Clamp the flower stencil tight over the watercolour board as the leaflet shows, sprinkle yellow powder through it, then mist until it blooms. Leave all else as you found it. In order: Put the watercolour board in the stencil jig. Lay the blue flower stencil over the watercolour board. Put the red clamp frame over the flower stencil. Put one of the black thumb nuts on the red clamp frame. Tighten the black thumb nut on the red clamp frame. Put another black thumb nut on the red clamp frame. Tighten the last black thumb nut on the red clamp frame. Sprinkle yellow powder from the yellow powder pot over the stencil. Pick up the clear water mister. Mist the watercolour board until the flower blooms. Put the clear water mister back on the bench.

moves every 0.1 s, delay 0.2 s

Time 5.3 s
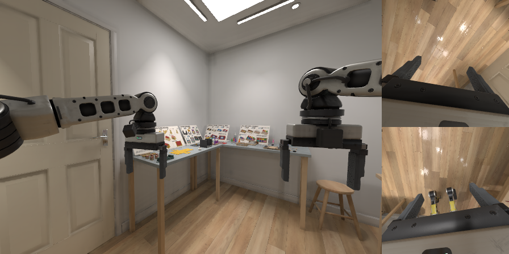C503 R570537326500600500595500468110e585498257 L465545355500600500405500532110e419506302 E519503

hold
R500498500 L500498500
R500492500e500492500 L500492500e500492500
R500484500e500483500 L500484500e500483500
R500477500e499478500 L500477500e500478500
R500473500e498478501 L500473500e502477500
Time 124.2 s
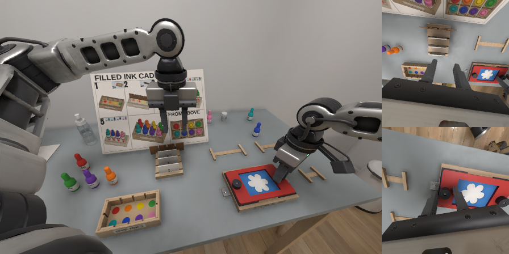C535 R569594314500600500432500427036e604520253 L490561328500600500600500505040e419520321 E529535

R500500500499440500500
R500501500500441500500
R500500500500441500500
R500500500500440500500e501503500
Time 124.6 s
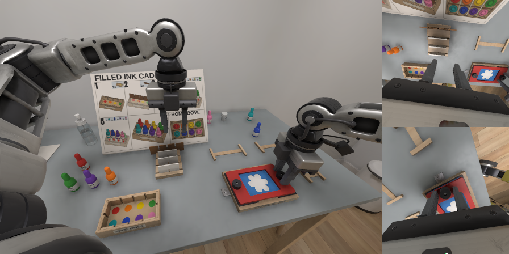C536 R569594314500600500515500401036e605523253 L490561328500600500600500505040e419520321 E529535

R500500500500440500500
R500500500500440500500
R500500500499444500500
R500500500499465500500
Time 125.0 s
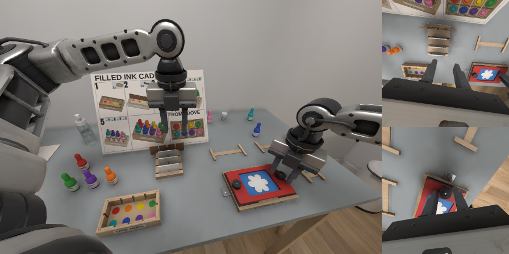C535 R569594314500600500591500460036e605525253 L490561328500600500600500505040e419520321 E529535

R500500500500488500500
hold
hold
R500500500500500500464
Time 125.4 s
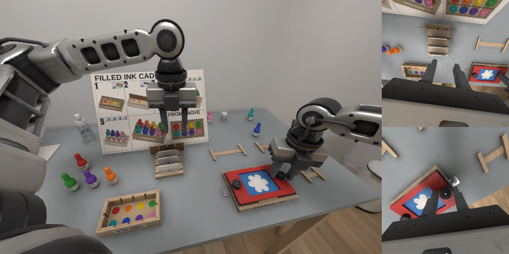C535 R569594314500600500598500479036e606526253 L490561328500600500600500505040e419520321 E529535

hold
R499500500
hold
R499500500500513500500
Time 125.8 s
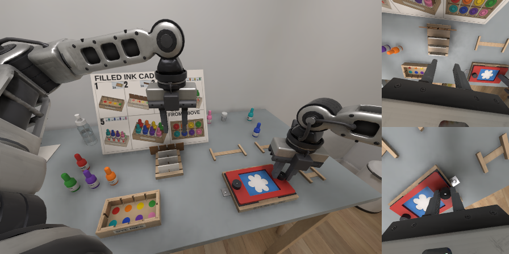C535 R569594314501600500598500479025e606526253 L490561328500600500600500505040e419520321 E529535

R499500500500537500500e498495501
R499500500500554500500
R499500500500559500500
R499500500500560500500
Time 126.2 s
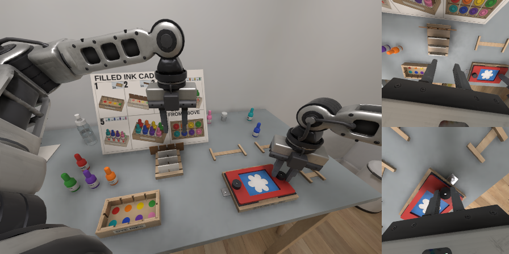C536 R569594314500600500570500429025e605525253 L490561328500600500600500505040e419520321 E529535

R499500500501560500500e497491501
R499500500501560500500
R499500500500560500500
R499500500500560500500
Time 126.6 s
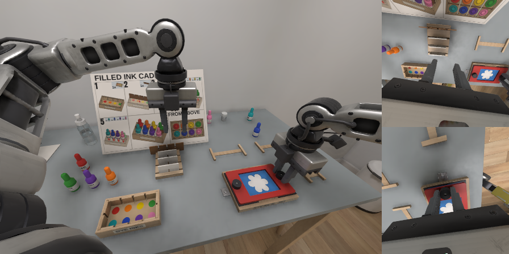C536 R569594314500600500499500400025e604522254 L490561328500600500600500505040e419520321 E529535

R499500500501560500500
R499500500501560500500
R499500500500559500500e496490501
R499500500500559500500
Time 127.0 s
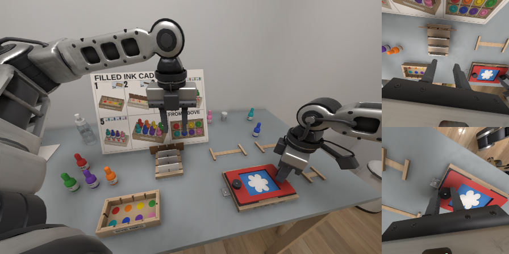C536 R569594314500600500421500439025e603520254 L490561328500600500600500505040e419520321 E529535

R499500500500560499500
R499500500500560499500
R499500500500560500500
R499500500500560499500e494489501
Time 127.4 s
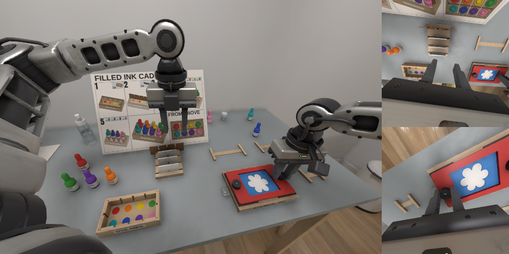C535 R569594314500600500403500524025e602517254 L490561328499600500600501505040e419520321 E529535

R499500500500560499500
R499500500500559499500
R499500500500559500500
R499499500500560500500
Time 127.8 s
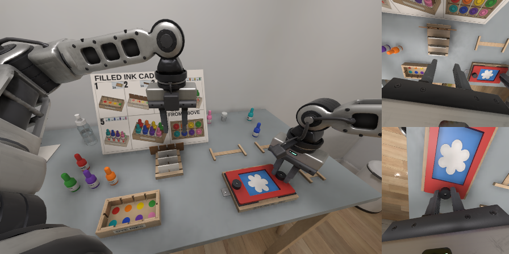C535 R569594314500600500458500591025e600513255 L490561328499600500600501505040e419520321 E529535

R499499500500560500500e490486502
R499499500500546499511
R499499500500523499500
hold
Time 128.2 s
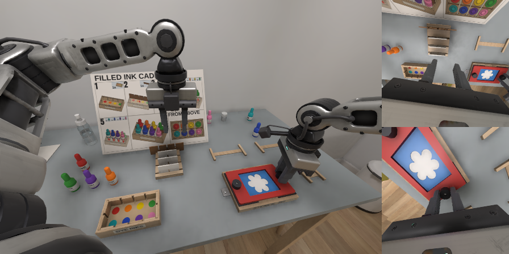C535 R569594314500600500537500593036e596508255 L490561328500600500600500505040e419520321 E529535

hold
R500500500500486500500
R500500500500462500500
R500501500500446501500
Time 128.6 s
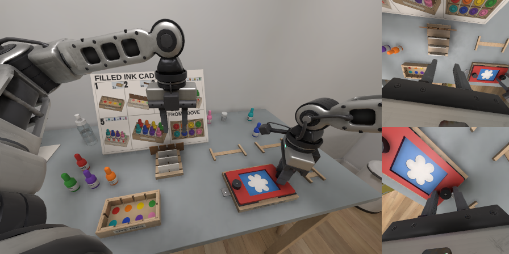C535 R569594314501600500536500593036e596508255 L490561328500600500600500505040e419520321 E529535

R501501500500441500500
R501500500500440500500
R500500500500440500500
R500500500500441500500
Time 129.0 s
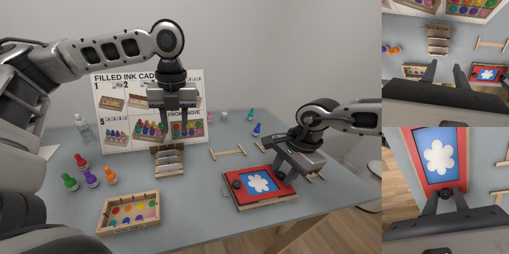C536 R569594314500600500453500588036e600513254 L490561328500600500600500505040e419520321 E529535

R500500500500441500500
R500500500500440500500e502505500
R500500500500440500500
R500500500499440500500
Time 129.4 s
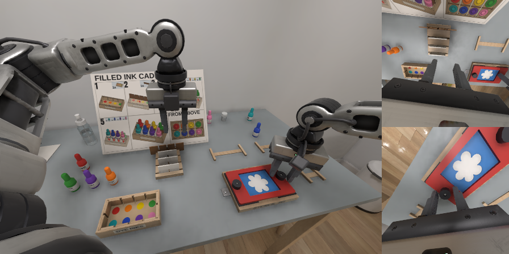C535 R569594314500600500400500508036e602516254 L489561328500600500600500505040e419520321 E529535

R500500500499440500500
R500500501500440500500
R500500500500440500500
R500500500500440500500e502504499
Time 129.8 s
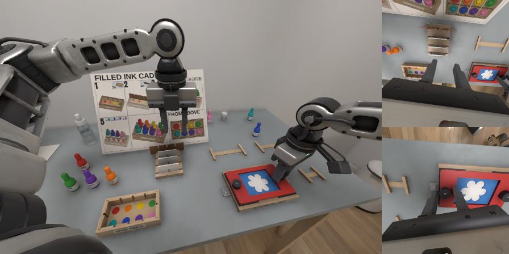C536 R569594314500600500424500435036e603520254 L490561328500600500600500505040e419520321 E529535

R500501500500441500500
R500500500500441500500
R500500500499440500500
R500500500499440500500
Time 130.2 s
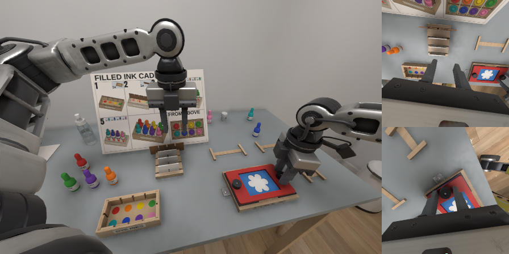C536 R569594314501600500503500400036e604522253 L490561328500600500600500505040e419520321 E529535

R500500500500440500500e501503500
R500500500500440500500
R500500500500440500500
R500500500499454500500
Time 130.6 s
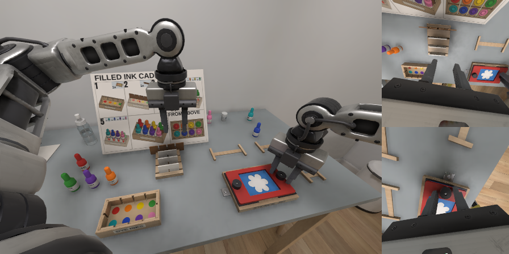C535 R569594314501600500581500441036e605525253 L490561328500600500600500505040e419520321 E529535

R500500500499478500500
R500500500500494500500
hold
hold
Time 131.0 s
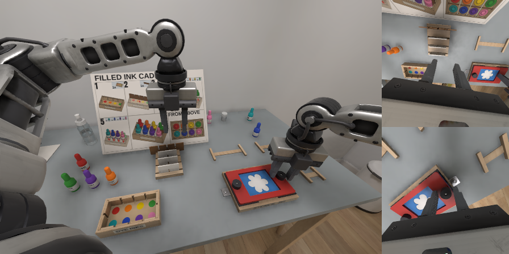C536 R569594314501600500598499479036e605526253 L490561328500600500600500505040e419520321 E529535

R500500500500501500464
hold
hold
hold
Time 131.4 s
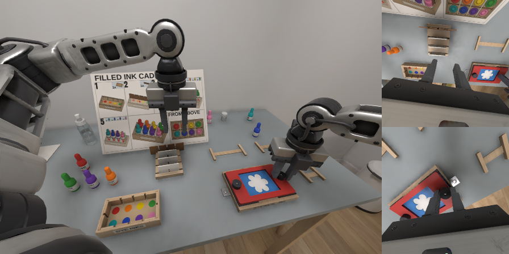C535 R569594314501600500598499479025e605526253 L490561328500600500600500505040e419520321 E529535

R499500500500513500500
R499500500500537500500
R499500500500554500500e498492500
R499500500500559500500
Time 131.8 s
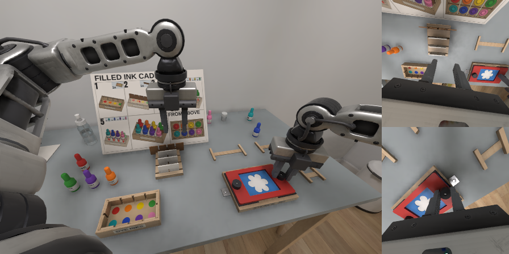C535 R569594314501600500589499455025e605526253 L490561328500600500600500505040e419520321 E529535

R499500500501559500500
R499500500501560500500
R499500500501560500500
R499500500501560500500e498493500
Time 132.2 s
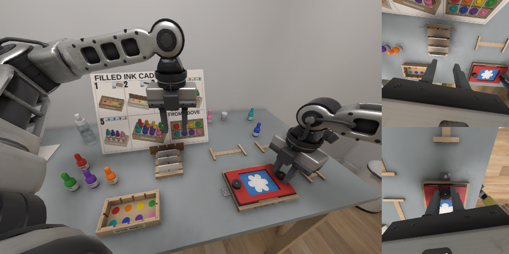C536 R569594314501600500521500402025e604523254 L490561328500600500600501505040e419520321 E529535

R499500500501560500500
R499500500501560500500
R499500500501559500500
R499500500501559500500e496490501
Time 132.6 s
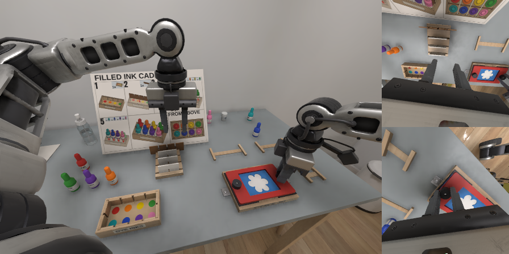C536 R569594314500600500436500423025e604521254 L490561328500600500600500505040e419520321 E529535

R499500500500560499500
R499500500500560499500
R499500500501560499500
R499500500501560499500
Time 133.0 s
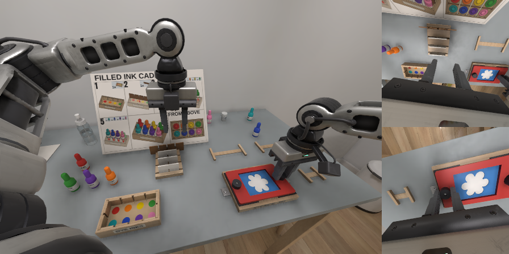C535 R569594314500600500401500513025e602517254 L490561328500600500600500505040e419520321 E529535

R499500500500559500500
R499499500500559500500e494490502
R499499500500560500500
R499499500500560500500
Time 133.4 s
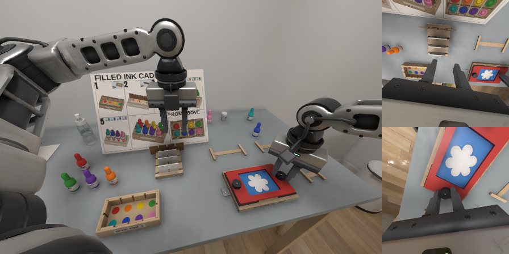C536 R569594314500600500438500579025e600514254 L490561328499600500600501505040e419520321 E529535

R499499500500560500500e492488502
R499499500500560500500
R499499500500546500511
R499499500500523500500
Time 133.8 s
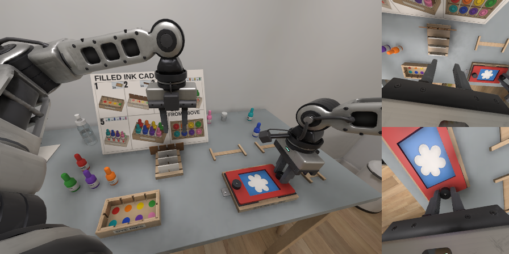C536 R569595314500600500524500597025e597509255 L490561328499600500600501505040e419520321 E529535

hold
hold
R501501500500486500500
R501500500500462500500
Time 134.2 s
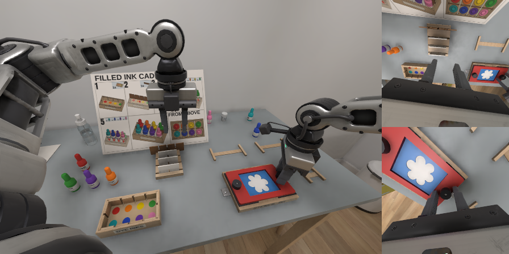C536 R568594314500600500543500590036e597508255 L490562328500600500600500505040e419520321 E529535

R500500500500446500500
R500500500500441500500
R500500500500440500500
R500500500500440500500e504507499
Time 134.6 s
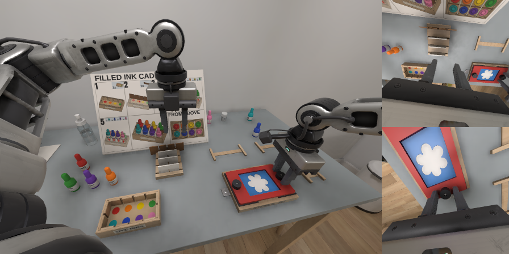C535 R569594314500600500474500597036e599512255 L490562328500600500600500505040e419520321 E529535

R500500500500440500500
R500500500500440500500
R500500500500441500500
R500500500500441500500
